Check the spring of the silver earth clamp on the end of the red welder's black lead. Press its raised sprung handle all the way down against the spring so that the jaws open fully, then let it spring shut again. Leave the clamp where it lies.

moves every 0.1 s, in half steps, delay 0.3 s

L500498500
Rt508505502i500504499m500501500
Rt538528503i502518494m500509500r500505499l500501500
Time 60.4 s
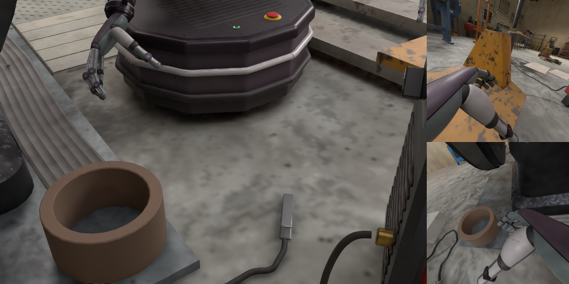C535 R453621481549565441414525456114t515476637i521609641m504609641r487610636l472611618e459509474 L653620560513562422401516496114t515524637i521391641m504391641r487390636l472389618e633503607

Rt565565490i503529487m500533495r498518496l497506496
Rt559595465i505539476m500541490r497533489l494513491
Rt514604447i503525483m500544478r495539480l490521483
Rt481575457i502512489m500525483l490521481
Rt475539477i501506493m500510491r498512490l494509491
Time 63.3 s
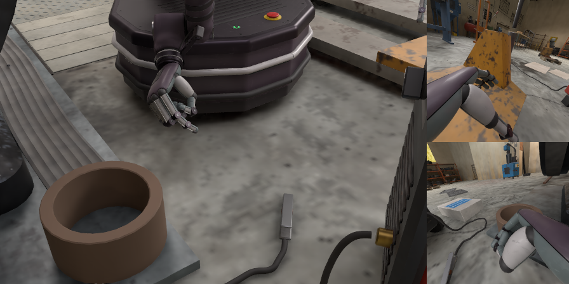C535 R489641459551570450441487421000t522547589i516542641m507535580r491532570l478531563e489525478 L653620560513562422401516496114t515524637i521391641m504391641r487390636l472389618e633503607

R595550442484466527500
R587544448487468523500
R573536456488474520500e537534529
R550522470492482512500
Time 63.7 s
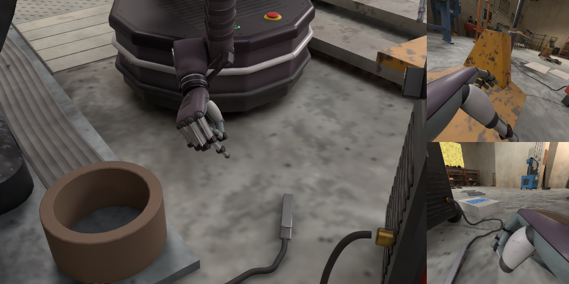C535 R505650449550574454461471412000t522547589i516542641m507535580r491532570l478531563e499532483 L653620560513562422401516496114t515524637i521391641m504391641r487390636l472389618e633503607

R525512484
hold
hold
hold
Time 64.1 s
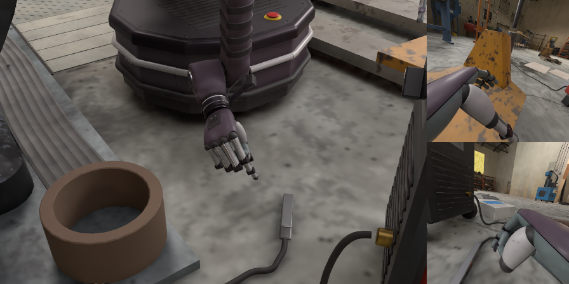C535 R518657441548576457480461410000t522547589i516542641m507535580r491532570l478531563e505538488 L653620560513562422401516496114t515524637i521391641m504391641r487390636l472389618e633503607

R516506482
R534516460
R554532434
R563544422
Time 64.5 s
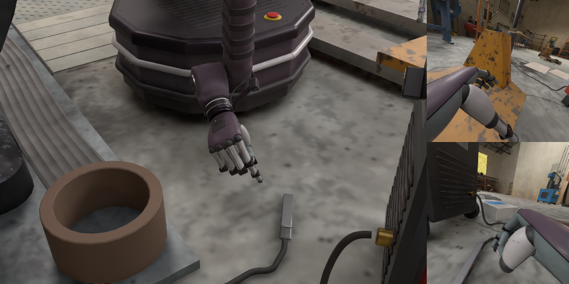C535 R520658440548576457482461410000t522547589i516542641m507535580r491532570l478531563e506538489 L653620560513562422401516496114t515524637i521391641m504391641r487390636l472389618e633503607

R554548434
R535546456
R517540478
R507536491
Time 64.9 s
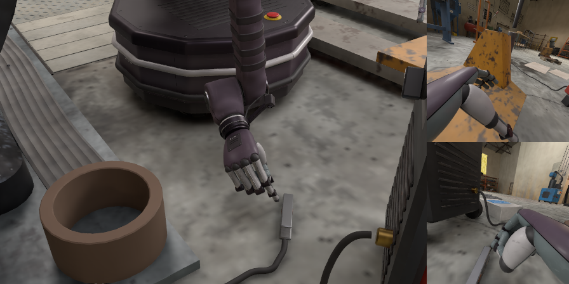C535 R529664429548576457482461410000t522547589i516542641m507535580r491532570l478531563e505543490 L653620560513562422401516496114t515524637i521391641m504391641r487390636l472389618e633503607

R499532502
R495530509
R495528511
R494538515i499501500
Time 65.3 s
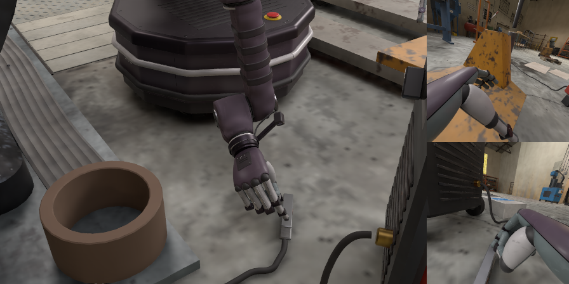C535 R532671425548576457482461410000t522547589i516542641m507535580r491532570l478531563e503552493 L653620560513562422401516496114t515524637i521391641m504391641r487390636l472389618e633503607

R494548515
R491556516i499501501
R491556516i499499500
R491554516i499498500
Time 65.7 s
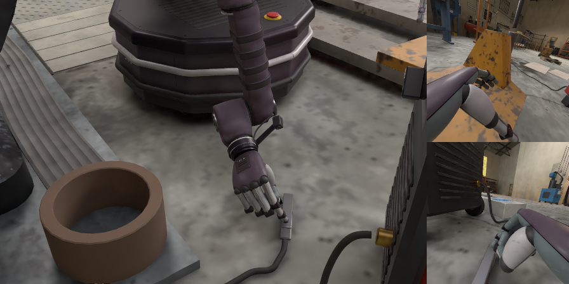C535 R532672425549575455481459411000t522547589i516543640m507535580r491532570l478531563e502556495 L653620560513562422401516496114t515524637i521391641m504391641r487390636l472389618e633503607

R491554518
R490556522507500504500i500497500
hold
R489548524i500496500
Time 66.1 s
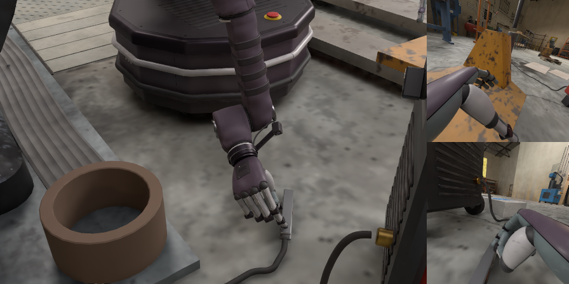C535 R532676425549574454481458411000t522547589i516544640m507535580r491532570l478531563e501561497 L653620560513562422401516496114t515524637i521391641m504391641r487390636l472389618e633503607

Ri499496500
hold
Ri499496500
hold
R490542522i499497501
R492530521
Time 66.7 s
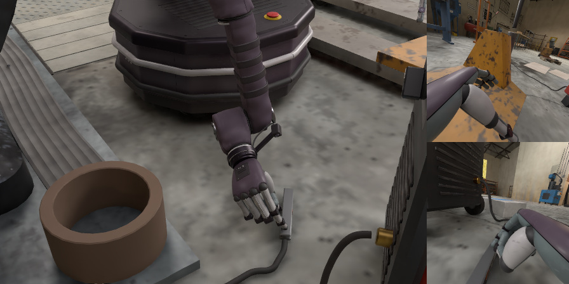C535 R532676425550573453481457412000t522547589i516543640m507535580r491532570l478531563e500563499 L653620560513562422401516496114t515524637i521391641m504391641r487390636l472389618e633503607

R495512517
R497494512i499497500
R500480506i500496499
R501474502i500497499
R499466502i500497498
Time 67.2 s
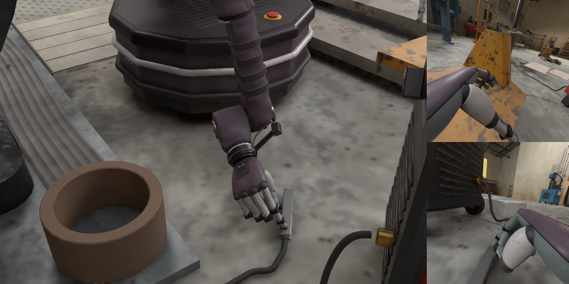C535 R532675425549574454481458411000t522547589i515544642m507535580r491532570l478531563e501561497 L653620560513562422401516496114t515524637i521391641m504391641r487390636l472389618e633503607

R496448501e520440481
R487428509i500499499
R473424523i500502500
R461424537
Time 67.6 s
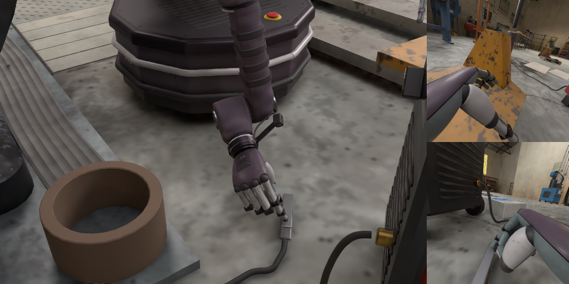C535 R532671426548576457482460410000t522547589i516539641m507535580r491532570l478531563e503553493 L653620560513562422401516496114t515524637i521391641m504391641r487390636l472389618e633503607

R452426545i500503501
R450436546i499503501
R453448543
R466464532
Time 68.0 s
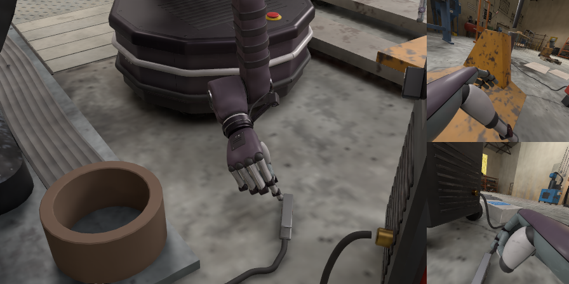C535 R528658429548576457482460410000t522547589i516540640m507535580r491532570l478531563e506539489 L653620560513562422401516496114t515524637i521391641m504391641r487390636l472389618e633503607

R480480519
hold
hold
R498500499
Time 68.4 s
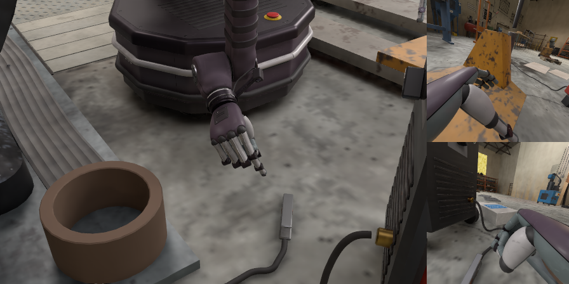C535 R520649436548577457482460410000t522547589i516542641m507535580r491532570l478531563e506529486 L653620560513562422401516496114t515524637i521391641m504391641r487390636l472389618e633503607

hold
hold
hold
R500500500
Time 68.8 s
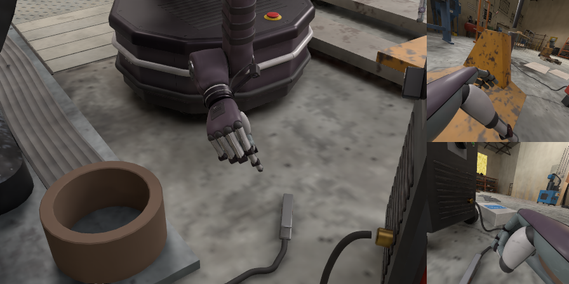C535 R519648437548576457482460410000t522547589i516542641m507535580r491532570l478531563e506528486 L653620560513562422401516496114t515524637i521391641m504391641r487390636l472389618e633503607

hold
hold
hold
hold
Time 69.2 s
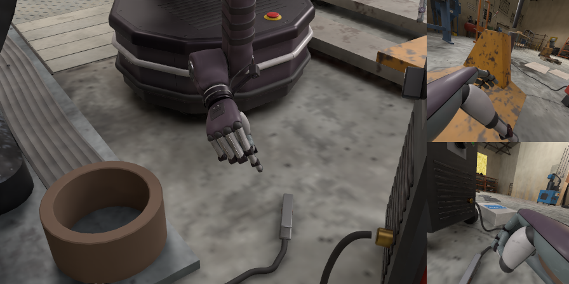C535 R519648437548576457482460410000t522547589i516542641m507535580r491532570l478531563e506529486 L653620560513562422401516496114t515524637i521391641m504391641r487390636l472389618e633503607

hold
hold
hold
hold
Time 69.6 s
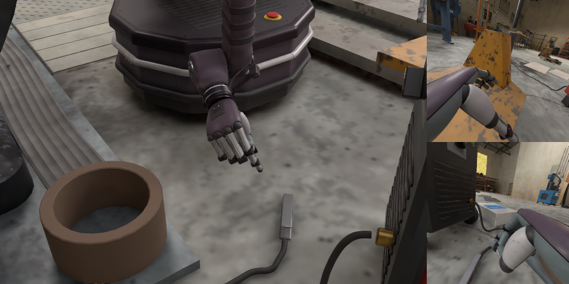C535 R519648437548576457482460410000t522547589i516542641m507535580r491532570l478531563e506529486 L653620560513562422401516496114t515524637i521391641m504391641r487390636l472389618e633503607

done
